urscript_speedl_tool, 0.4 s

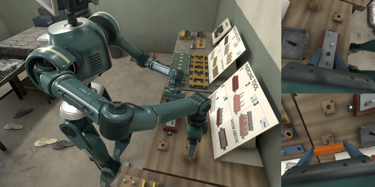R 173 622 449, -2 100 -4, 26 4 96, 94. L 129 681 675, -14 82 -55, -97 1 26, 44. Base. Camera 1548, -4 62 78, 100 6 0

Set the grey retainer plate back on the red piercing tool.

speedl(in_tool([0.000, 0.000, 0.000, 0.00, 0.00, 0.00]), a=5) # right
rq_move(104) # right
speedl(in_tool([-0.001, 0.000, 0.003, 0.00, 0.00, 0.00]), a=5) # left
rq_move(121) # left
set_base([0.000, 0.000, 0.000])
